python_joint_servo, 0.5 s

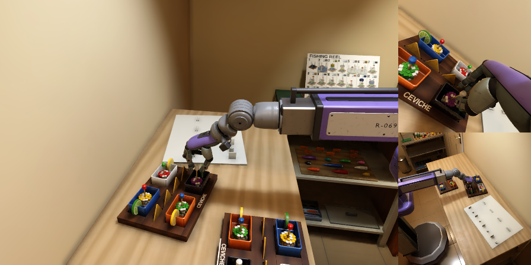R joints -3 86 59 -11 -46 13, 712 21 97, 6 -5 -100, 99 -10 6, 19, tips 15 30 122, 24 63 123, 6 65 123, -8 30 74, -18 31 66. Torso joints 687. Base. Camera 536 736 599, 20 -86 -46, -97 -23 1
arm.servo_j([-0.050, 1.503, 0.059, -0.187, -0.810, 0.220])
arm.gripper.move(0.019)
arm.move_thumb(0.015, 0.030, 0.122)
arm.move_index(0.024, 0.063, 0.123)
arm.move_middle(0.006, 0.065, 0.123)
arm.move_ring(-0.008, 0.030, 0.074)
arm.move_little(-0.018, 0.031, 0.066)
torso.move(0.687)
base.move(0.000, 0.000, 0.000)

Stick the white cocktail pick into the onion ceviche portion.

arm.servo_j([-0.014, 1.555, 0.055, -0.088, -0.913, 0.151])
arm.gripper.move(0.018)
arm.move_thumb(0.015, 0.031, 0.122)
arm.move_index(0.024, 0.064, 0.123)
arm.move_middle(0.006, 0.064, 0.123)
arm.move_ring(-0.008, 0.031, 0.077)
arm.move_little(-0.018, 0.033, 0.071)
